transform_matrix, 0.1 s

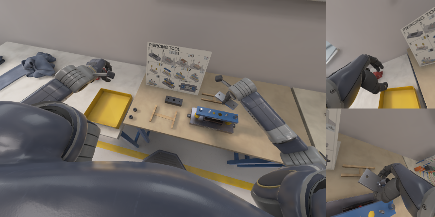R 520 -260 158, 1 0 -100, 84 -55 1, 44, tips 15 15 125, 23 75 125, 6 75 126, -10 42 56, -22 41 51. L 438 397 274, 33 11 -94, -89 -30 -34, 43, tips 15 -18 124, 24 -75 126, 6 -75 126, -10 -40 66, -21 -39 59. Base. Head 14 62. Camera 96 16 694, 45 12 -88, 24 -97 0
right matrix: 0.545 0.838 0.005 0.520 0.838 -0.545 -0.005 -0.260 -0.001 0.007 -1.000 0.158; gripper: 0.044; thumb: 0.015 0.015 0.125; index: 0.023 0.075 0.125; middle: 0.006 0.075 0.126; ring: -0.010 0.042 0.056; little: -0.022 0.041 0.051
left matrix: 0.321 -0.890 0.325 0.438 -0.947 -0.302 0.109 0.397 0.001 -0.343 -0.939 0.274; gripper: 0.043; thumb: 0.015 -0.018 0.124; index: 0.024 -0.075 0.126; middle: 0.006 -0.075 0.126; ring: -0.010 -0.040 0.066; little: -0.021 -0.039 0.059
base: 0.000 0.000 0.000
head: 0.247 1.082

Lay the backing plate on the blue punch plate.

right matrix: 0.351 0.936 0.002 0.493 0.936 -0.351 0.004 -0.249 0.005 0.000 -1.000 0.178; gripper: 0.030; thumb: 0.017 0.045 0.117; index: 0.022 0.059 0.122; middle: 0.005 0.060 0.120; ring: -0.011 0.043 0.056; little: -0.021 0.041 0.052
left matrix: 0.321 -0.890 0.325 0.438 -0.947 -0.302 0.108 0.398 0.002 -0.343 -0.939 0.273; thumb: 0.014 -0.017 0.124; ring: -0.010 -0.040 0.065
head: 0.247 1.080
